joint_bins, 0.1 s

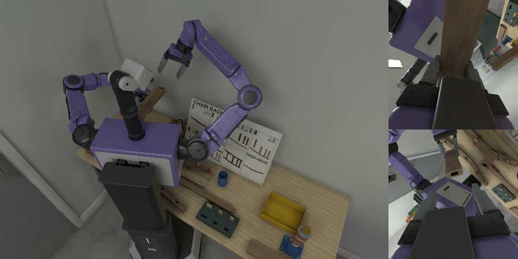R joints 143 45 88 96 117 117 -172, 328 -87 701, -16 50 -85, 32 -79 -52, 80. L joints 110 36 62 98 44 -122 145, 323 67 466, -91 -37 -17, 40 -75 -53, 54. Torso joints 825. Base. Camera -565 -343 1381, 64 11 -76, 14 -99 -3

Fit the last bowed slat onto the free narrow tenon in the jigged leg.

127 128 129 130 128 126 130 217 128 127 130 130 132 130 128 119 128 128 128 128
